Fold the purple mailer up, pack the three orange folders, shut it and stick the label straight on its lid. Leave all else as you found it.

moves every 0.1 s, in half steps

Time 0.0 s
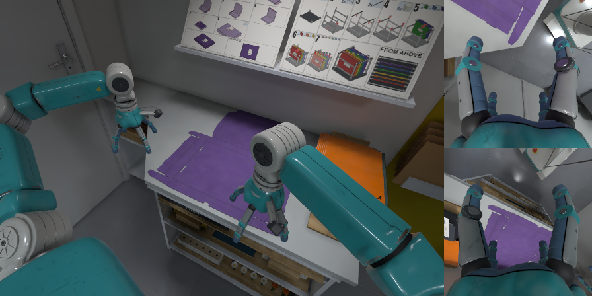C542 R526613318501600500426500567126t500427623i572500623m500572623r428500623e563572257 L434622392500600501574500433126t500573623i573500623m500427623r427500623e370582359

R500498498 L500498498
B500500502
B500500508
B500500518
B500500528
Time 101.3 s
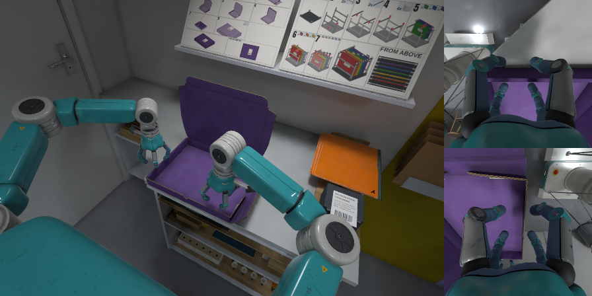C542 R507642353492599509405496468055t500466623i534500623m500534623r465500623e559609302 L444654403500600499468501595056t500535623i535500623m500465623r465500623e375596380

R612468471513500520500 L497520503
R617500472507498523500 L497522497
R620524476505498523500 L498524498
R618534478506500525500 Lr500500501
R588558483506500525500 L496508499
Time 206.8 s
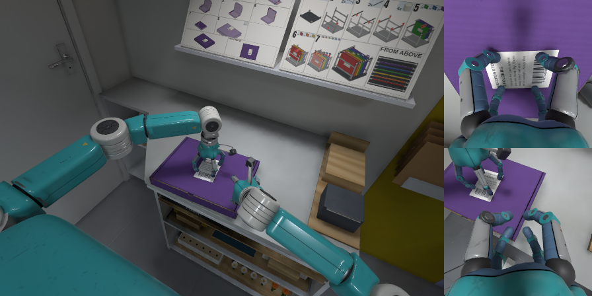C542 R522634355498564577572554457028t500480623i521500624m500521623r479500623e580622275 L495655397500600500542500409076t500545623i545500623m500455623r455500623e427605372

L498516500500512500500r500500501
L498516498500512500500
hold
L498516500498504500500
Lm500501500
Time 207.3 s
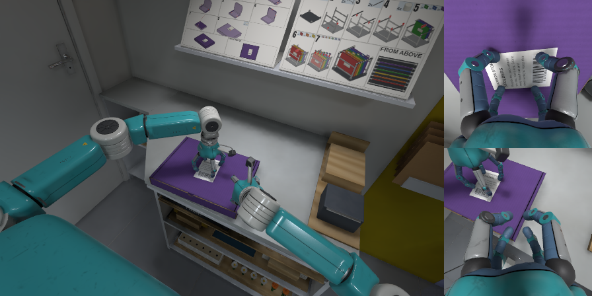C542 R522634355498564577572554457028t500480623i521500624m500521623r479500623e580622275 L495655396500600501536501407077t500545623i545500623m500455623r455500623e427605372

hold
Rt500495500i504500499m500504500r496500500 L498512500t500504500i505500500m500496500r496500501
Rt500487500i513500499m500512500r487500500 L498490500t500513500i515500500m500486500r486500501
Rt500479500i521500500m500520500r479500500 L494462501t500521500i527500499m500474499r474500500
Rt500475500i526500500m500526500r474500500 L478426503t500524500i529500498m500474499r470500498
Rt500473500i528500500m500529500r472500500 L458410503i517500498m500483499r482500498
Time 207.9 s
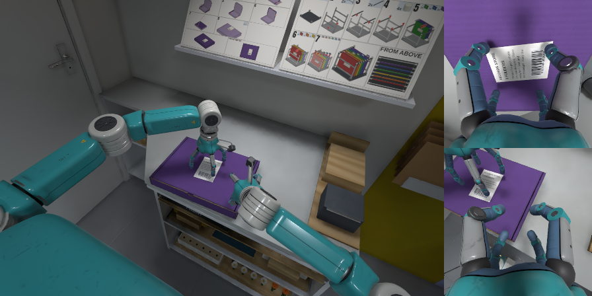C542 R523634356498564577572554457064t500460623i538500623m500537624r462500623e580622275 L493647397500600500535500406118t500565624i568500623m500434623r432500624e425601372

Rt500473500i529500500m500529500r471500500 L430428509i505500500m500494500r495500499
Rt500477500i527500499m500527499r473500499 L411450513
Ri518500499r482500499 L399464516i498500501
Rt500492499 L399468514
Rt500496500r497500500 L399470514
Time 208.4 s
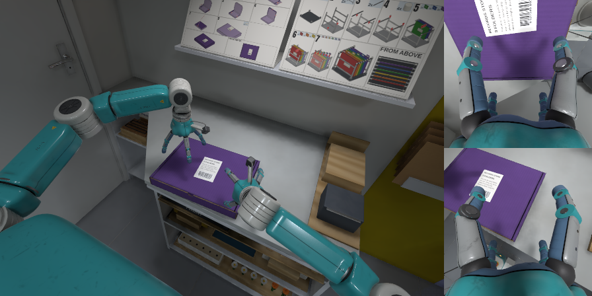C542 R522634356498564577572554457126t500430623i572500623m500572623r429500623e580621275 L472634400500600500535500406126t500573623i573500623m500427623r427500623e401594380

Rt500498500 L397470514e403482507
L397470514
L407472514
L442482509
L480492502
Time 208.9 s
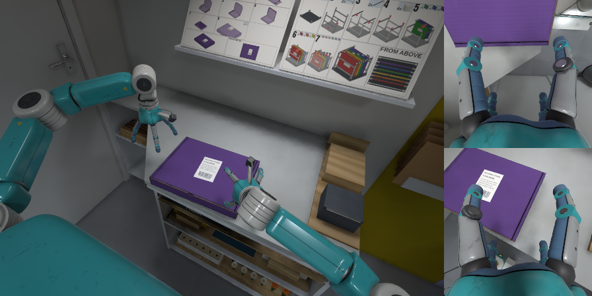C542 R522634356498564577572554457126t500427623i573500623m500573623r427500623e580622275 L446627405500600500535500406126t500573623i573500623m500427623r427500623e379591380

L500496498
hold
hold
hold
hold
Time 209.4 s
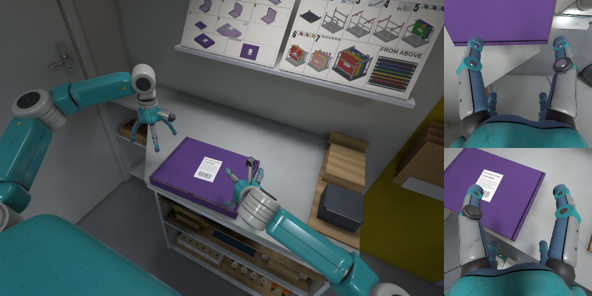C542 R523634356498564577572554457126t500427623i573500623m500573623r427500623e580622275 L445627404500600500535500406126t500573623i573500623m500427623r427500623e379590380

hold
hold
hold
hold
hold
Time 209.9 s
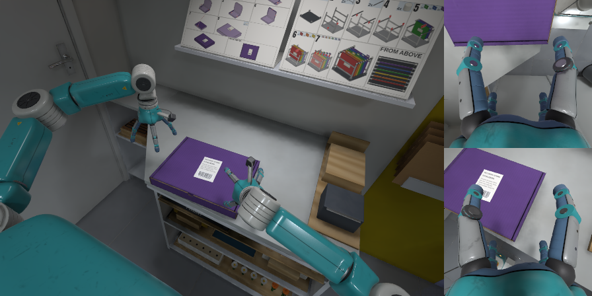C542 R523634356498564577572554457126t500427623i573500623m500573623r427500623e580622275 L445627404500600500535500406126t500573623i573500623m500427623r427500623e379590380

done
